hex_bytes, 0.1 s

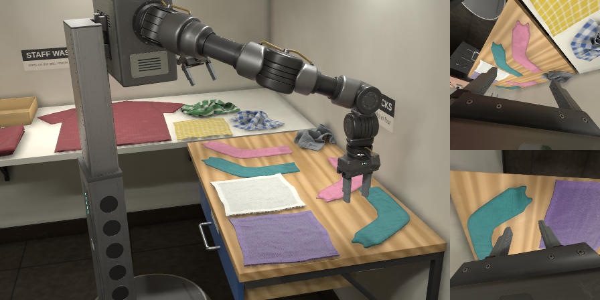R 346 679 1336, 0 100 0, -89 0 -46, 55. L -110 543 2182, 39 82 -42, 73 0 69, 110. Base. Camera 1608, -1 37 93, 100 3 0

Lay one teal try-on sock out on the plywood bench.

8547DE7F18007FD72D88F800800800800800800000800800800
